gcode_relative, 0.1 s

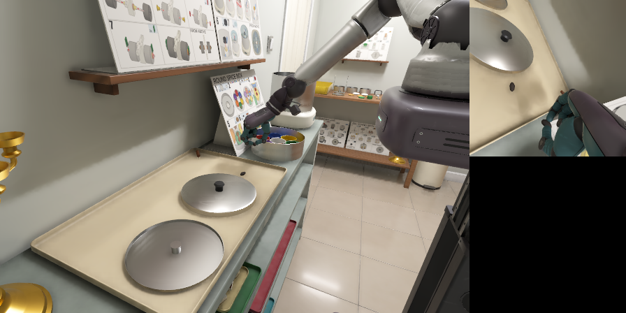R 498 -195 69, 11 -14 -99, 80 60 0, 1, tips 17 34 106, 19 57 108, 6 45 65, -10 42 58, -22 41 53. Base. Camera 199 620 400, 38 -84 -40, -90 -43 4

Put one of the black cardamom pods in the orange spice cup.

G91 G1 X-12.2 Y-18.1 Z1.5 A0.0 B-0.1 C-3.4 S0.0
